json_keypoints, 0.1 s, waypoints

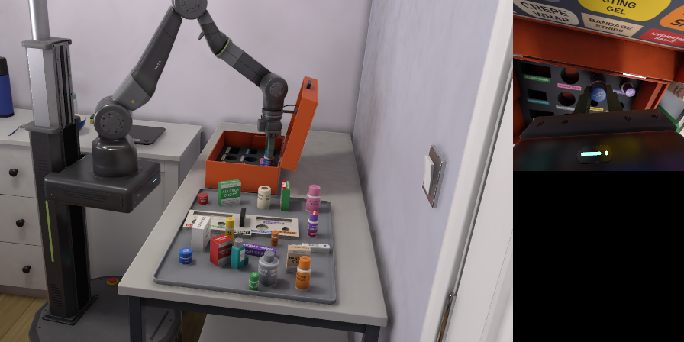R 545 154 931, 0 0 -100, 35 -94 0, 27. Camera 800 -1412 1511, -17 91 -38, 98 21 6
{"arm": {"points": [545.3, 154.0, 1051.3, 537.1, 176.1, 931.4, 553.6, 132.4, 931.3]}}

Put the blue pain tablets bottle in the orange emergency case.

{"arm": {"points": [544.6, 154.1, 1036.3, 537.8, 174.3, 916.3, 552.9, 134.2, 916.3]}}
